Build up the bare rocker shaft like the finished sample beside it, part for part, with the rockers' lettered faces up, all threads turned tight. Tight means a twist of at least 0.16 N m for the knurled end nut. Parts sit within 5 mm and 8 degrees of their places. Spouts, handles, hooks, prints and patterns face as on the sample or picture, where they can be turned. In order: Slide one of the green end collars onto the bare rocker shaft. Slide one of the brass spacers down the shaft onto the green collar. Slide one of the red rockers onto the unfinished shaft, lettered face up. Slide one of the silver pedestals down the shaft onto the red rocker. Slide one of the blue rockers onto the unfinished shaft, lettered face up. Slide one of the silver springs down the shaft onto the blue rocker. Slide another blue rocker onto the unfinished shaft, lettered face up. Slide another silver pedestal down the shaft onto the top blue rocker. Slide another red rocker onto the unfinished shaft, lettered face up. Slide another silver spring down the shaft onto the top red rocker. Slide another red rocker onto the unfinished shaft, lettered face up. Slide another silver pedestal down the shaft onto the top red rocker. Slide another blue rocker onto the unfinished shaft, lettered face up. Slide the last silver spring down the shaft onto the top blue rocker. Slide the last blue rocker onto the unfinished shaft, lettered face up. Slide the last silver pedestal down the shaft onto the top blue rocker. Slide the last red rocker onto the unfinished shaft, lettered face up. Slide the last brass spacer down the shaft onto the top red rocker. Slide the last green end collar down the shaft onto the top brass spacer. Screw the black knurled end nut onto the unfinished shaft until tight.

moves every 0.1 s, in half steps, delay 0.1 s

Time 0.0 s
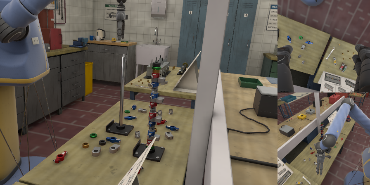C516 R464529707500600500498500600152t500408677i515590678m485590678e426426603

R496498502
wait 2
R498500501e506500504
Re508498503
Re510496502
Re510496502
Re513494503
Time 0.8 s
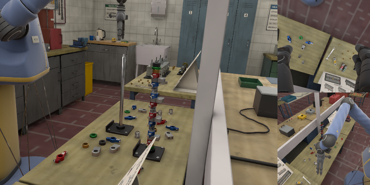C516 R464529707500600500498500600152t500408677i515590678m485590678e427425603

Re514494502
Re514492502
Re516490501
Re517488503
Re517488503
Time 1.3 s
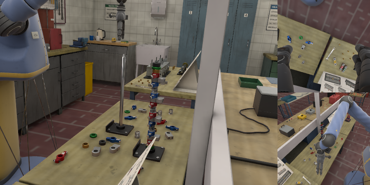C516 R464529707500600500498500600152t500408677i515590678m485590678e430422602

Re517488503
Re519486502
Re520484504
Re520484504
R496500502e520486504
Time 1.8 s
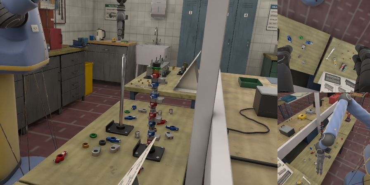C516 R464529707500600500498500600152t500408677i515590678m485590678e434417603

Re518486504
Re518486504
Re518486504
Re518486504
Re516486505
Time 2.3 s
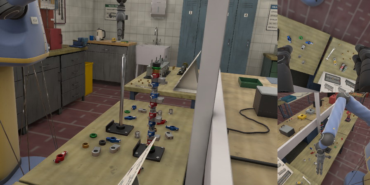C516 R464529707500600500498500600152t500408677i515590678m485590678e438412603

Re516486505
Re516486505
Re516486505
Re516486505
Re516486505
